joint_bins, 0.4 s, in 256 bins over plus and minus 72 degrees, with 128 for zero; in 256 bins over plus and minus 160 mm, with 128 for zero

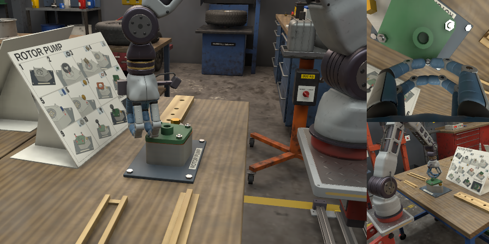R joints -18 27 112 0 41 -102, 786 157 79, 1 0 -100, -50 87 0, 7, tips 18 -11 130, 18 12 131, -18 6 127, -18 -6 127. Torso joints 344. Base. Camera 554 924 405, 16 -92 -34, -98 -18 1

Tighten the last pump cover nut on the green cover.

130 127 129 128 127 195 0 128 125 130 128 133 132 128 132 130 128 125 130 128 128 128 128
